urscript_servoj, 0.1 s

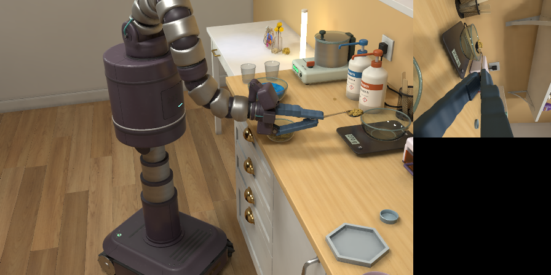R joints 16 22 15 27 107 24 -91, 733 -25 112, 88 47 -11, 10 5 99, 3. Torso joints 275. Camera 1255 -1300 831, -52 69 -50, 82 57 -5
servoj([0.2781, 0.3902, 0.2680, 0.4696, 1.8692, 0.4197, -1.5874])
rq_move(247)
set_torso([0.275])

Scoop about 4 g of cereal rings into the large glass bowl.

servoj([0.1529, 0.3853, 0.3051, 0.4603, 1.9705, 0.3996, -1.6283])
rq_move(255)
